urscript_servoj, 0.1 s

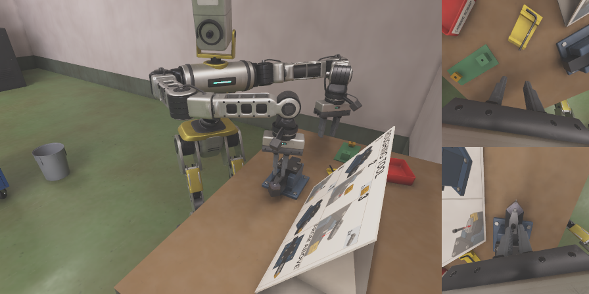R joints 93 1 -87 61 -89 94 -86, 511 31 91, 1 1 -100, -57 -82 -1, 12. L joints 106 66 -95 111 -81 96 -144, 402 297 121, 0 0 -100, -16 -99 0, 36. Torso joints 357. Base. Camera 1029 -357 524, -81 31 -49, 36 93 1
servoj([1.6226, 0.0240, -1.5124, 1.0632, -1.5533, 1.6348, -1.4949]) # right
rq_move(227) # right
servoj([1.8451, 1.1467, -1.6653, 1.9343, -1.4141, 1.6765, -2.5144]) # left
rq_move(172) # left
set_torso([0.357])
set_base([0.000, 0.000, 0.0000])

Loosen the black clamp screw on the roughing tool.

servoj([1.6240, -0.0247, -1.5156, 0.9637, -1.5533, 1.6410, -1.5444]) # right
rq_move(226) # right
servoj([1.8441, 1.1463, -1.6658, 1.9321, -1.4146, 1.6757, -2.5161]) # left
set_base([0.000, 0.000, -0.0009])
